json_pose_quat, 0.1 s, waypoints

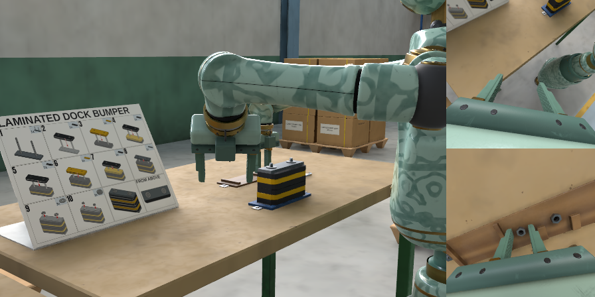R 609 -317 20, -1 -1 -100, -42 -91 1, 32. L 373 495 193, 24 -52 -82, -91 -41 -1, 72. Base. Camera -14 1343 403, 41 -89 -17, -91 -42 0
{"right": {"position": [0.609, -0.317, 0.020], "rotation": [0.003, 0.977, -0.214, -0.002], "gripper": 0.032}, "left": {"position": [0.373, 0.495, 0.193], "rotation": [0.160, 0.800, -0.521, 0.251], "gripper": 0.072}, "base": [0.000, 0.000, 0.000]}

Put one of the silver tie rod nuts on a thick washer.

{"right": {"position": [0.609, -0.317, 0.022], "gripper": 0.000}, "left": {"position": [0.373, 0.495, 0.192], "rotation": [0.161, 0.798, -0.523, 0.252]}, "base": [0.000, 0.001, 0.001]}
